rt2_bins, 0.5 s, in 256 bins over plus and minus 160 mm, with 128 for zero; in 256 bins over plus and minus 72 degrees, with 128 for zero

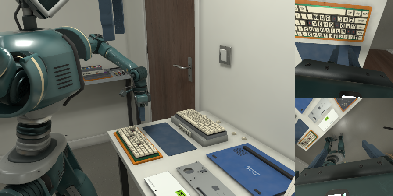R 330 -254 552, 0 0 -100, 0 -100 0, 110. L 298 378 97, 0 0 -100, -28 96 0, 28. Base. Camera 440 -828 599, -9 94 -32, 100 7 -6

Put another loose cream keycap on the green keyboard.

0 128 128 128 128 128 128 0 128 128 128 128 128 128 190 110 177 101
